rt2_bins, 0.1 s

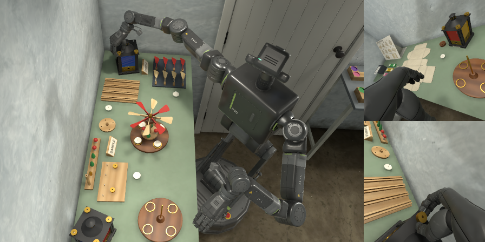R 160 -827 176, 0 0 -100, 100 -8 0, 20, tips 15 29 124, 24 65 125, 6 63 126, -10 40 66, -21 39 60. L 484 202 287, 0 0 -100, -100 0 0, 96, tips 15 12 123, 21 -106 124, 4 -106 125, -13 -107 122, -28 -104 102. Base. Camera 939 374 1521, -45 -37 -81, -74 67 10

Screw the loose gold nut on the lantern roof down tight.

0 128 128 128 128 128 128 222 128 136 127 127 124 127 128 125 127 128 128 126 128 128 127 128 128 128 128 128 128 0 128 128 128 128 128 128 128 128 128 128 128 128 128 128 128 128 128 128
